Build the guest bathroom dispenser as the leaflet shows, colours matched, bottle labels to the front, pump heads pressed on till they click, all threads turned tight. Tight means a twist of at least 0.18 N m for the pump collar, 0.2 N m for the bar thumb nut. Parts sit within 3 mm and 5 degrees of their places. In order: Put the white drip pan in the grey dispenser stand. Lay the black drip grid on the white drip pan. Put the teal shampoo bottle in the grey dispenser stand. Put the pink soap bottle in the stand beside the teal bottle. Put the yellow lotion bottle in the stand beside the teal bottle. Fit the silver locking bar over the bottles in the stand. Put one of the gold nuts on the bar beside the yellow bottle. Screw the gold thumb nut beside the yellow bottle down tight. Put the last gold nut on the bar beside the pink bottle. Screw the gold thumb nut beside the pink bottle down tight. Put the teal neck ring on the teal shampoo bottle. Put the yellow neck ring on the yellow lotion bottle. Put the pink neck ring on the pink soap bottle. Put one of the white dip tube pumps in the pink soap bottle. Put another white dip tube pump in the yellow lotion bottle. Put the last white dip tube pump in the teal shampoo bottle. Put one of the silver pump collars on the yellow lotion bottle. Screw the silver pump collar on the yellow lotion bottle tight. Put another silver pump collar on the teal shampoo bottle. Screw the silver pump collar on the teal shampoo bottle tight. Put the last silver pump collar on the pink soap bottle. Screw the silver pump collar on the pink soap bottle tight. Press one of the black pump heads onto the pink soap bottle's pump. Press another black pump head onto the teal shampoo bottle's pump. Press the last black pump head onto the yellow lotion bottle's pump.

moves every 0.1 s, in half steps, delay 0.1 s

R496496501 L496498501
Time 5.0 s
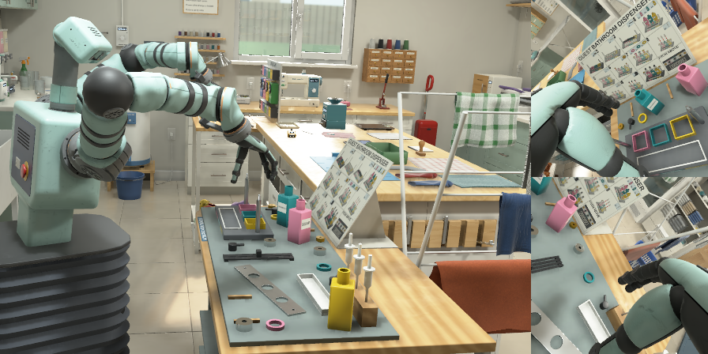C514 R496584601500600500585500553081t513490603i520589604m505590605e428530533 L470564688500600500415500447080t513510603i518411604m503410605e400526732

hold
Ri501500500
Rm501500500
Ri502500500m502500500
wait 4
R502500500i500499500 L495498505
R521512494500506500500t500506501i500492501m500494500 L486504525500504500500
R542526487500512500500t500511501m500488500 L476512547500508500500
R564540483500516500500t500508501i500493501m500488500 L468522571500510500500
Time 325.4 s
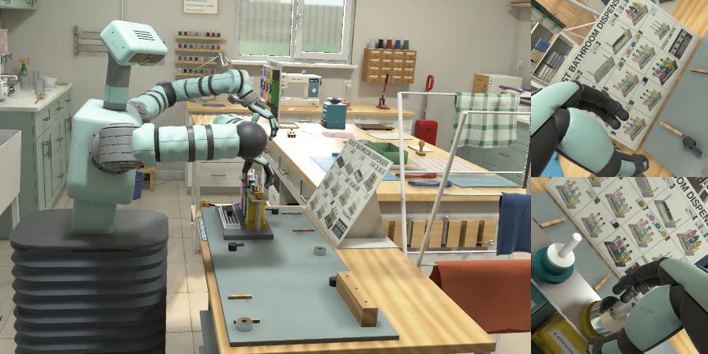C514 R499614701500600500596500529052t513507605i520572605m505571606e492566621 L503587758501600500402501519040t513487604i520434606m506434605e415559794

R498496498500470500500
R499498496500470500500
R498498498500470500500
R498498498500470500500
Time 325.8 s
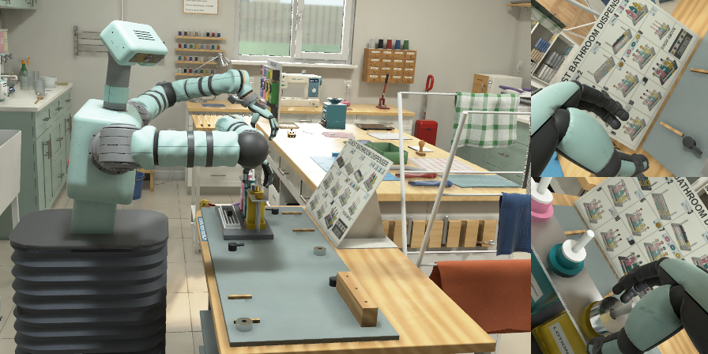C514 R499614701500600500585500552052t513507605i520572605m505571606e493571615 L503587758501600500402501519040t513487604i520434606m506434605e415559794

R498496498502472502500
R497496496502472502500
R497498496500470500500
R498498498500470500500
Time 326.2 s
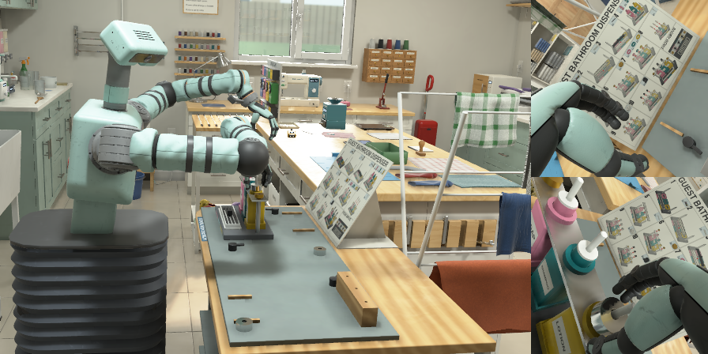C514 R499614701500600500574500568052t513507605i520572605m505571606e493574611 L503587759501600500402501519040t513487604i520434606m506434605e415559794

R498496498500472500500
R500496498500484500500
hold
hold
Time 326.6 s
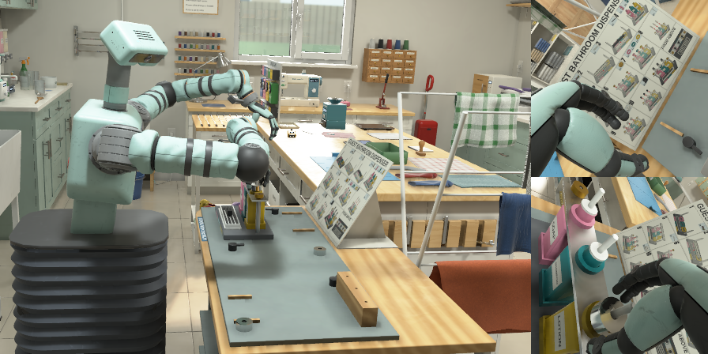C514 R499614701500600500560500580052t513507605i520572605m505571606e493577608 L503587758501600500402501519040t513487604i520434606m506434605e415559794

hold
hold
R495496497t500502500i500497500m500497500
R495494497t500505500i500495500m500495500
R497496496i500495500m500495500
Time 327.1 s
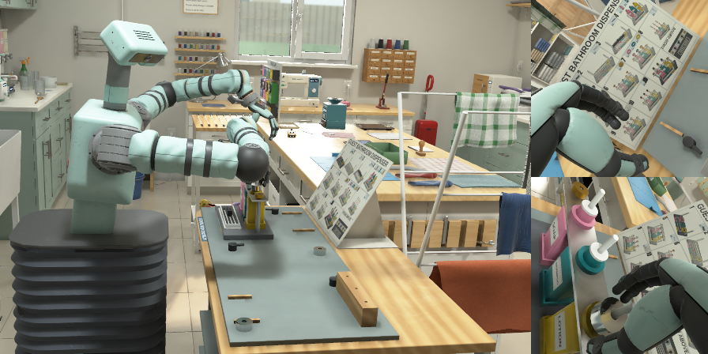C514 R499614701500600500560500580050t513507605i520570605m505570606e493577608 L503587759501600500402501519040t513487604i520434606m506434605e415559794

Rt500504500i500495500m500495500
R498500498t500504500i500495500m500494500
R498498498t500504500i500495500m500494500
Rt500504500i500495500m500494500
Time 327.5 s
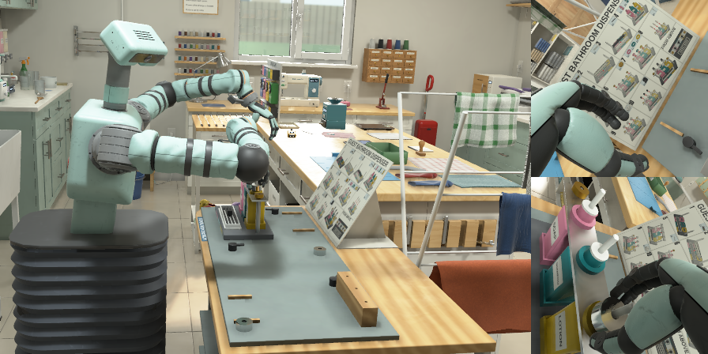C514 R499614701500600500560500580039t513512605i520564605m505563606e493577608 L503587758501600500402501519040t513487604i520434606m506434605e415559794

Rt500504500i500495500m500494500
Rt500505500i500495500m500499500
R497498496500504500500t500505500i500495500m500500499
R497498496500526500500t500501500i501500500m500497499
R497496496502546500500t500507498i500497499m500493498
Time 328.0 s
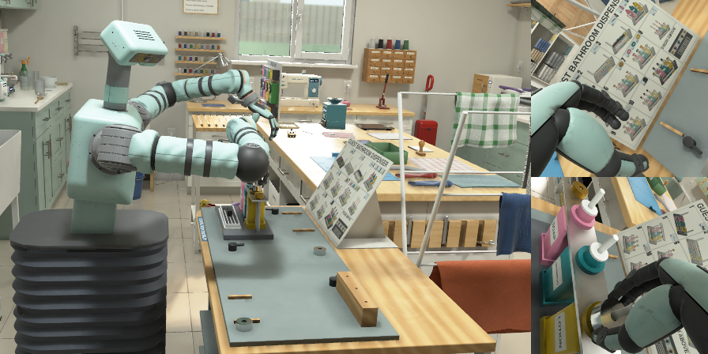C514 R499614701500600500561500580031t513516605i520559605m505561606e493577608 L503587759501600500402501519040t513487604i520434606m506434605e415559794

R497496496502536498500t501513497i499494498m500490497
Rt502516496i498492498m500489496
R499496496
Rt504515497
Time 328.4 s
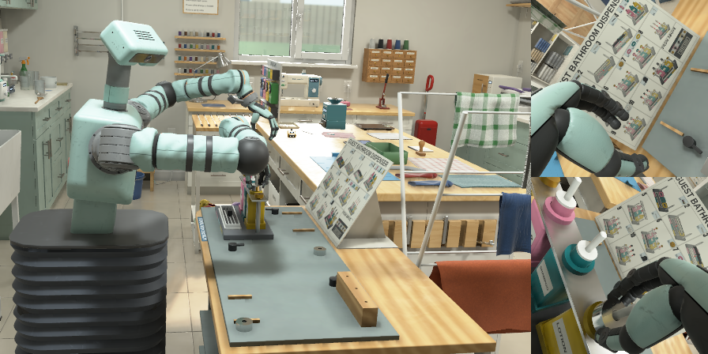C514 R499614701500600501577499564029t511518604i520558605m505560606e493573612 L503587759501600500402501519040t513487604i520434606m506434605e415559794

R499496496500504500500
R497496496500528500500
R497496496500548500500
R499496496500536500500t505515497m499489497
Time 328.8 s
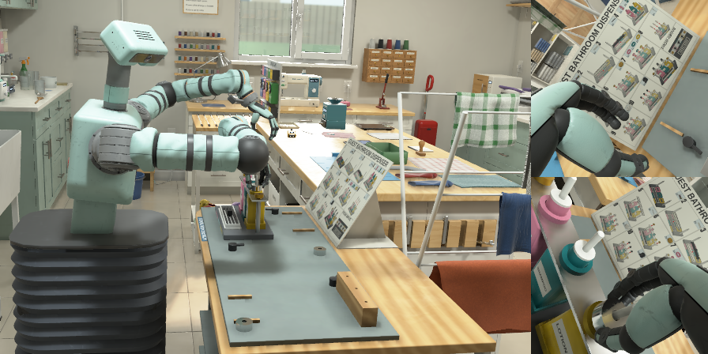C514 R499614701500600501582499557029t511518604i520558605m506560605e493572614 L503587759501600500402501519040t513487604i520434606m506434605e415559794

hold
hold
R499496494
R499496494500504500500t506515496e499506506
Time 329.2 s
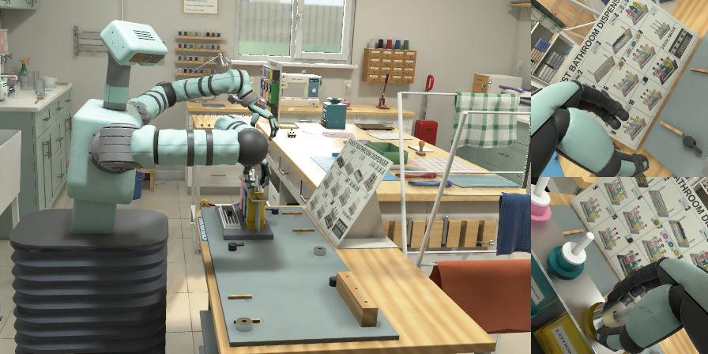C514 R499614702500600501590500544028t511518604i520558605m506560606e493569617 L503587759501600500402501519040t513487604i520434606m506434605e415559794

R497496496498518500500
R497496496500532500500
R497496496500524500500
hold
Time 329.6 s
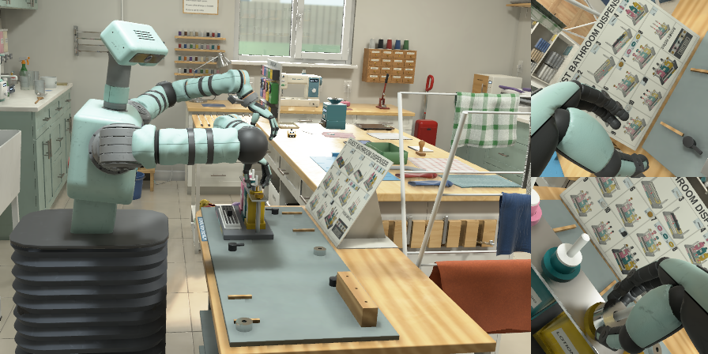C514 R499614702500600501595500532028t512519604i520557605m506560606e492567620 L503587759501600500402501519040t513487604i520434606m506434605e415559794

hold
Rt506511498i499495499m499491497
Rt502504499i500498499m500497499
Rt500499500i500501500m500501500
Rt500499500i500501500m500501500
R499496494500502500500t500498500i499502500m500501500
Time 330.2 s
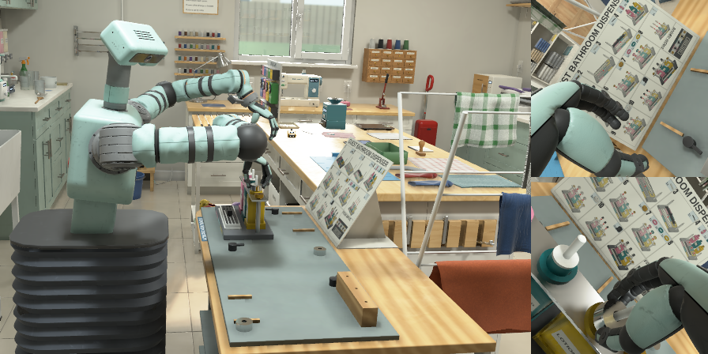C514 R499614702500600500596500529030t511518604i521558605m506562606e492567621 L503587759501600500402501519040t513487604i520434606m506434605e415559794

Rt500498500i499502500m500502500
Rt500494500i499506500m500506500
R498498498t501490500i500513500m499510499
Rt501492500m499507499
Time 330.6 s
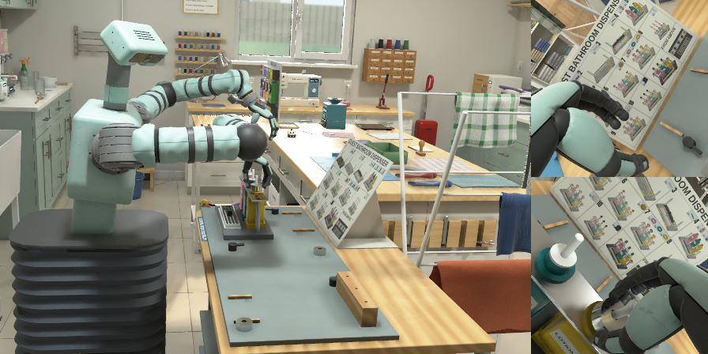C514 R499614701500600500596500528038t511514604i520563605m506566606e492566621 L503587758501600500402501519040t513487604i520434606m506434605e415559794

Rt501495500i500507500
Rt501498500i500501500
hold
R498494498
R498476498
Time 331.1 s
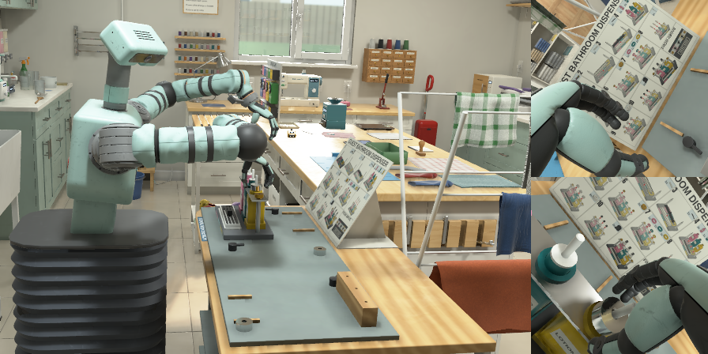C514 R499614701500600500596500528052t512507604i520572605m505572605e492566621 L503587759501600500402501519040t513487604i520434606m506434605e415559794

R499456496500498500500
R512448486500500500500
R527454471
R546488451500504500500
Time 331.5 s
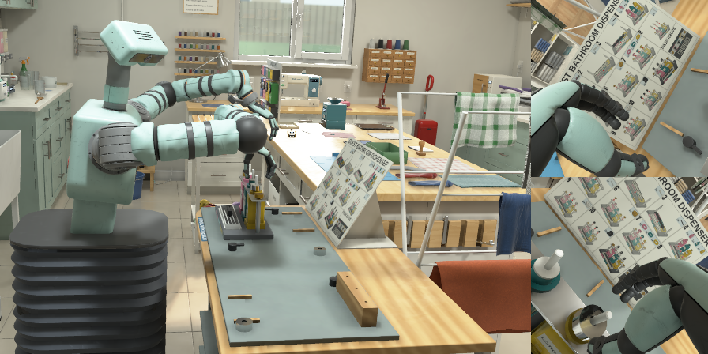C514 R501605700500600500596500528052t512507604i520572605m505572605e492562620 L503587759501600500402501519040t513487604i520434606m506434605e415559794

R562524438500506500500
R568544433500506500500
R566552436500506500500
R562554438500506498500
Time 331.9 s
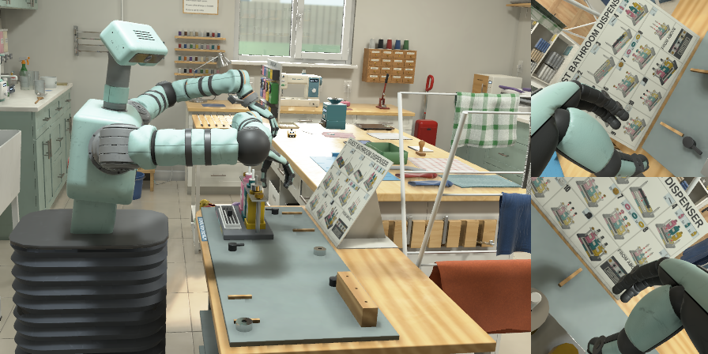C514 R515612687499600500597501525052t512507604i520572605m505572605e494566607 L503587758501600500402501519040t513487604i520434606m506434605e415559794

R562556438500506498500
R562556438500508500500
R562556438500508500500
R560558439502506498500
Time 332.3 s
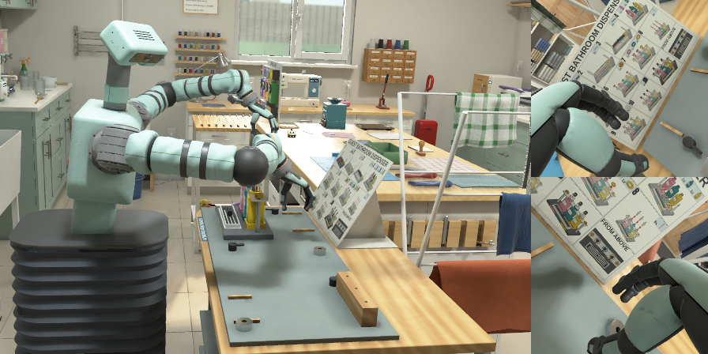C514 R530625674499600500598501520052t512507604i520572605m505572605e493576597 L503587759501600500402501519040t513487604i520434606m506434605e415559794

R560556439502506498500
R552548446
R541540456500504500500
R524536474
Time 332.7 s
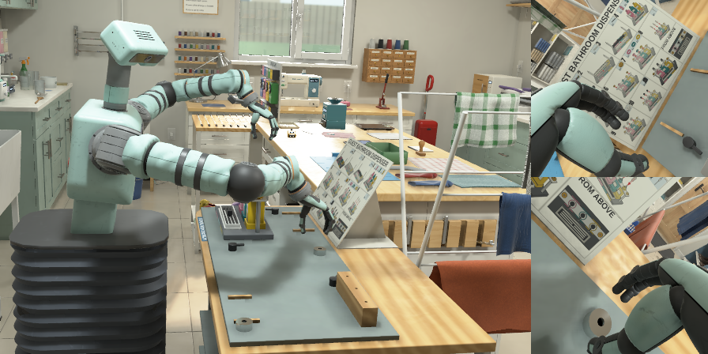C514 R543637662499600500599501516052t512507604i520572605m505572605e491584590 L503587758501600500402501519040t513487604i520434606m506434605e415559794

R508530490
R500516498
hold
R498498498
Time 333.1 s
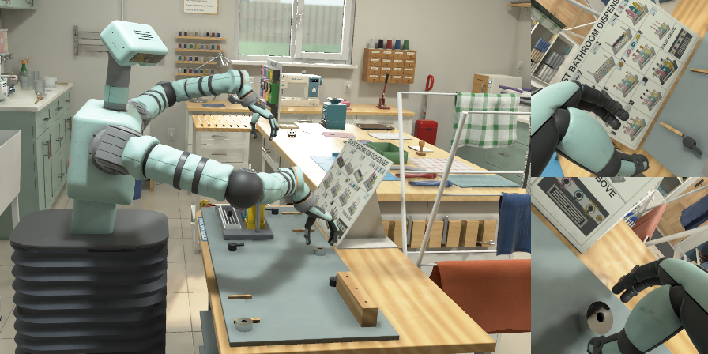C514 R545643660499600500599501515052t512507604i520572605m505572605e490588589 L503587758501600500402501519040t513487604i520434606m506434605e415559794

hold
R498498498t500504500i500497500m500497500
R500510498t500506500i500495500m500495500
R502520500500500498500i500495500m500495500
R500522500t500505500i500495500m500495500
R498520498t500504500i500495500m500495500
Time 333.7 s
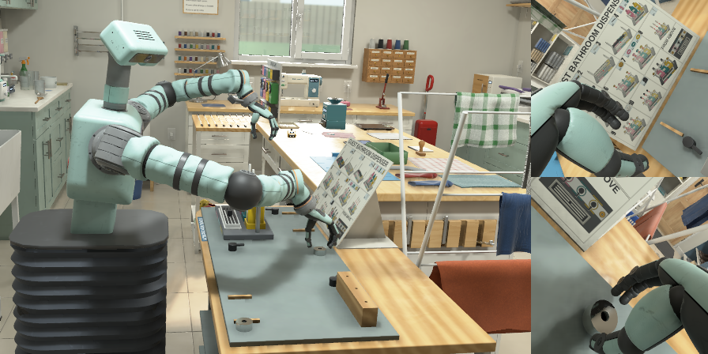C514 R546645660500600500599500515044t513512604i520568605m505568605e490589590 L503587758501600500402501519040t513487604i520434606m506434605e415559794

R498510498t500504500i500495500m500495500
Rt500504500i500495500m500495500
Ri500495500m500495500
Rt500504500i500495500m500495500
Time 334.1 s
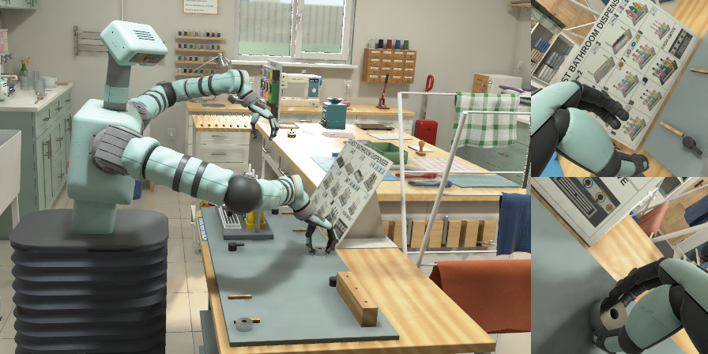C514 R546648661500600500599500515034t513516604i520562605m505562605e490591590 L503587758501600500402501519040t513487604i520434606m506434605e415559794

Rt500499500i500499500m500499500
Rt501506499i500498499m500498499
Rt501513498i499495499m500495498
Rt501518496i499493498m500493497
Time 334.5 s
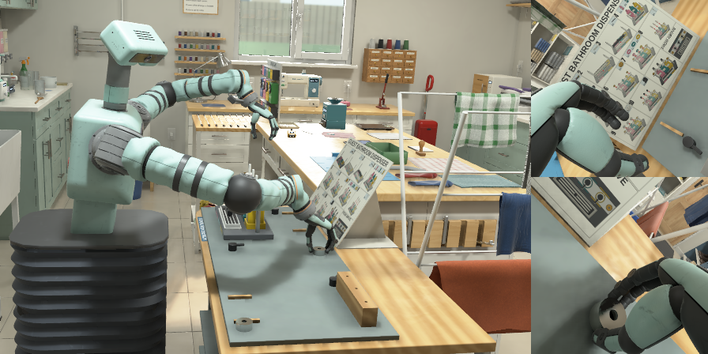C514 R546648661500600500599500515031t513516604i520560605m505560605e490591590 L503587758501600500402501519040t513487604i520434606m506434605e415559794

Rt501516497
R497494496t501516496i499491498m500492497
R498482498
R498468498
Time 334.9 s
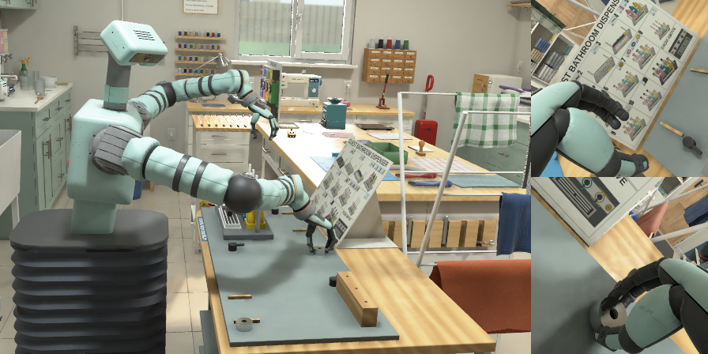C514 R546648660500600500599500515029t513518604i520559605m506559605e490591590 L503587758501600500402501519040t513487604i520434606m506434605e415559794

R498464498m499492498
R498466498
R498478498
hold
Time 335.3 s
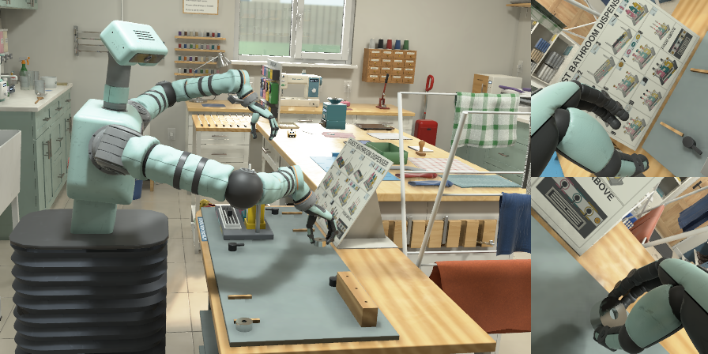C514 R545641660500600500599500515029t513518604i520559605m505559605e490588589 L503587758501600500402501519040t513487604i520434606m506434605e415559794

hold
hold
R485482517500496500500
R468464536500490500500
R454448553500486500500
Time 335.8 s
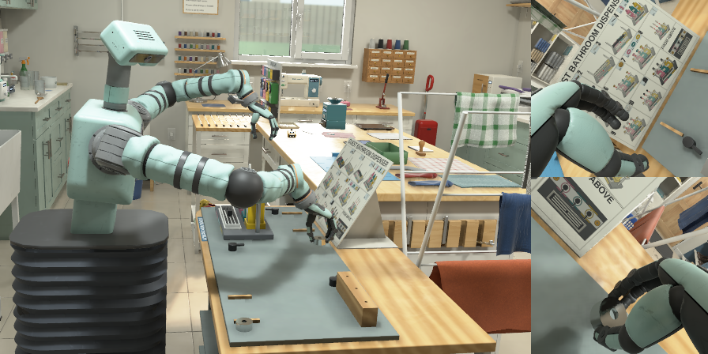C514 R544640662500600500599500516029t513518604i520559605m505559605e490587590 L503587758501600500402501519040t513487604i520434606m506434605e415559794

R444440565500484500500
R443438567500484500500
R443438567500482502500
R443436569500482502500
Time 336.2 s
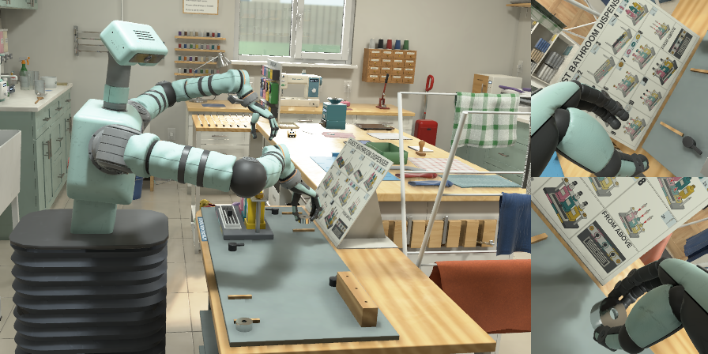C514 R531626677501600500596499529029t513518604i520559605m505559605e493580598 L503587759501600500402501519040t513487604i520434606m506434605e415559794

R443436567500482500500
R443436567500482500500
R443436567502482502500
R441438567502482502500
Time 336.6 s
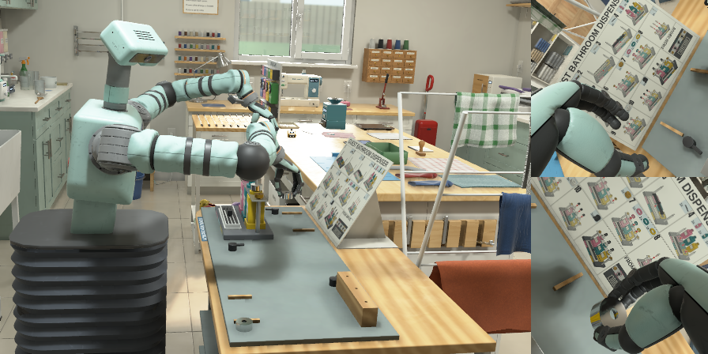C514 R520614691501600500591500541029t513518604i520559605m505559605e494574606 L503587759501600500402501519040t513487604i520434606m506434605e415559794

R441440569500482500500
R439448571500482500500
R437456572500482500500
R441468567502482500500
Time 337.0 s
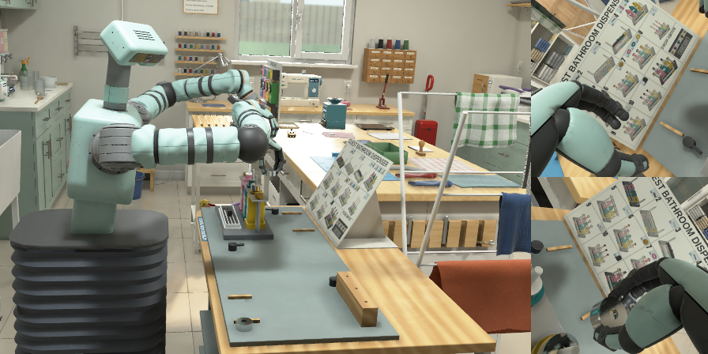C514 R507602707500600500585500553029t513518604i520559605m505559605e492566619 L503587758501600500402501519040t513487604i520434606m506434605e415559794

R449480558502484502500
R468500536502490500500
R486518513502496500500
R494514501
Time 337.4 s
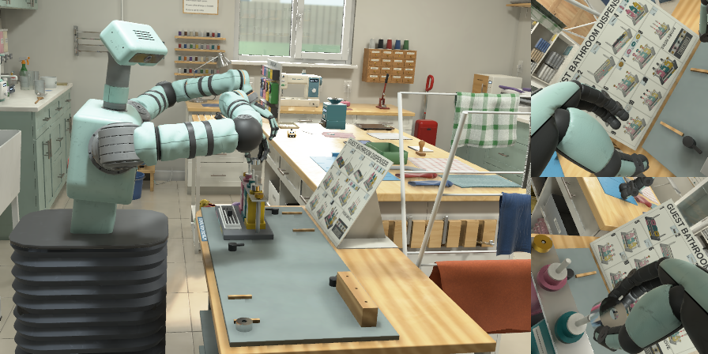C514 R496599720500600500578500562029t513518604i520559605m505559605e489564631 L503587759501600500402501519040t513487604i520434606m506434605e415559794

hold
hold
hold
R498508498
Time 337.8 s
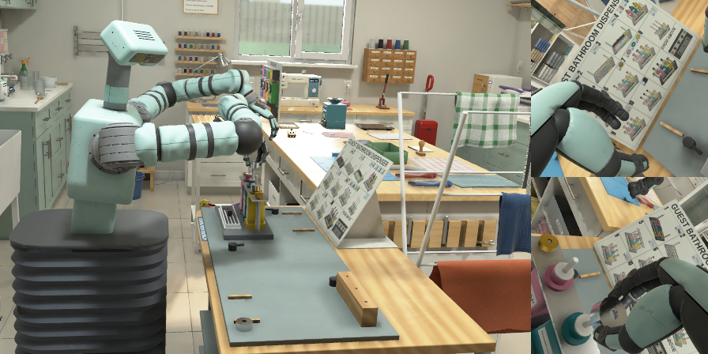C514 R496601720499600500578500562029t513518604i520559605m505559605e489565631 L503587758501600500402501519040t513487604i520434606m506434605e415559794

R500516498
R500518498
R500516498
R498512498498500500500
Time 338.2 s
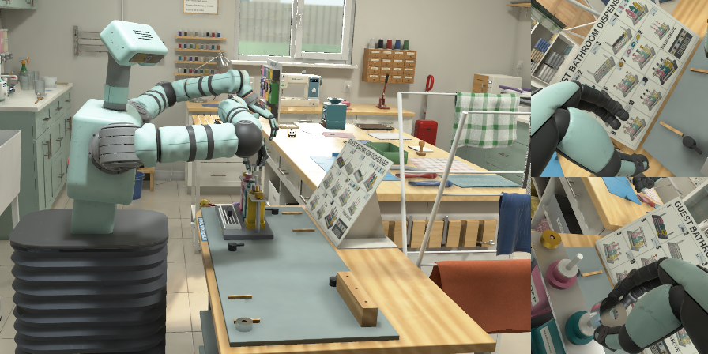C514 R496605720500600500578500562029t513518604i520559605m505559605e489567631 L503587759501600500402501519040t513487604i520434606m506434605e415559794

R495508497t500516496m501492498
R497506496
R500504498
R498502498
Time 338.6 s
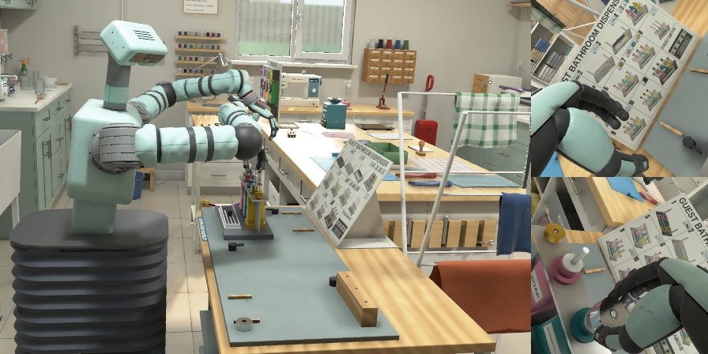C514 R496607720499600499578501562029t512518604i520559605m506559605e489568631 L503587759501600500402501519040t513487604i520434606m506434605e415559794

hold
hold
hold
R497508496502500498500
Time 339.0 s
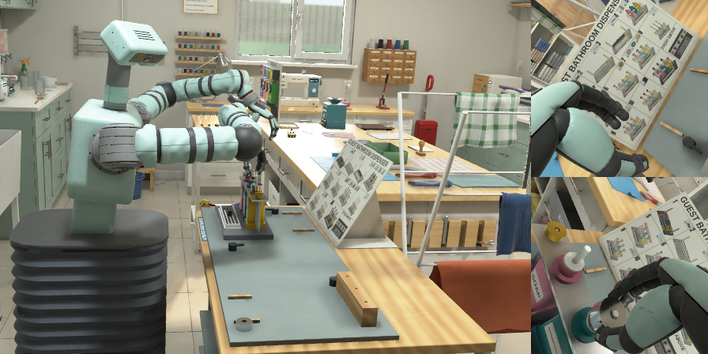C514 R496608720499600499578501562029t512518604i520559605m506559606e489569631 L503587758501600500402501519040t513487604i520434606m506434605e415559794

R497518496501500496500
R497518496501500496500
R498514498
R498510498
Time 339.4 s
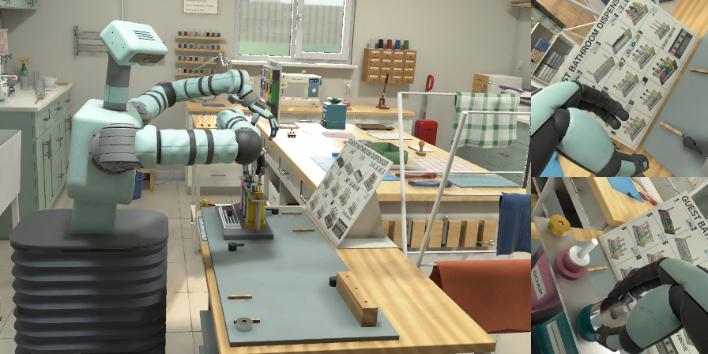C514 R496612720502600500578498562029t512518604i520559605m506559606e489571631 L503587759501600500402501519040t513487604i520434606m506434605e415559794

R497506496500504500500t503516496
R497502496500532500500
R500502498500562500500
R500502498500574500500
